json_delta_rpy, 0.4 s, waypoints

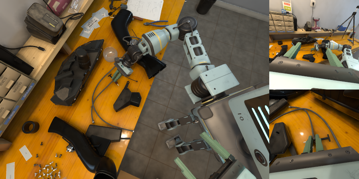R 423 -527 981, 74 23 -63, 30 -95 0, 11. L 321 -93 1398, 26 -94 -20, -96 -26 -4, 87. Camera 452 -192 1770, -14 -27 -95, -92 39 3

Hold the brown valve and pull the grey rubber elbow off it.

{"right": {"position": {"x": 0.7, "y": -0.3, "z": 6.0}, "rotation": {"roll": 0.2, "pitch": -0.1, "yaw": 0.0}, "grip": 0.00}, "left": {"position": {"x": 30.2, "y": -42.3, "z": -89.9}, "rotation": {"roll": 11.8, "pitch": -14.7, "yaw": -6.9}, "grip": 0.29}}
